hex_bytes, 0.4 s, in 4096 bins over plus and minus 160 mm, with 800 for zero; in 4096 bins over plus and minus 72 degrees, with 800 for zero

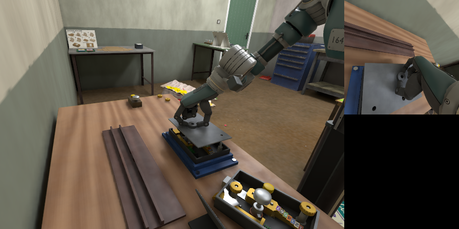R 73 286 492, 2 100 0, -99 2 13, 12, tips 17 28 107, 19 65 108, 6 45 63, -11 43 56, -22 42 51. Base. Camera 361, 2 45 89, 100 -4 0

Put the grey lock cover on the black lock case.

8007F6864800800800FFF800800800800800800800800800800800800800800800800800800
